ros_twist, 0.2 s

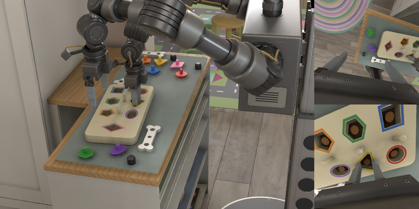R 520 4 53, 0 0 -100, -4 -100 0, 31. L 540 330 258, 0 0 -100, 0 -100 0, 110. Base. Camera 44 1634 1024, 20 -84 -51, -98 -22 -4

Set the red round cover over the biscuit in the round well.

right_twist: {linear: {x: -0.026, y: -0.061, z: 0.070}, angular: {x: 0.00, y: 0.00, z: 0.00}}
right_gripper: {position: 0.031}
left_twist: {linear: {x: 0.000, y: 0.000, z: 0.000}, angular: {x: 0.00, y: 0.00, z: 0.00}}
left_gripper: {position: 0.110}
cmd_vel: {linear: {x: 0.000, y: 0.000}, angular: {z: 0.00}}
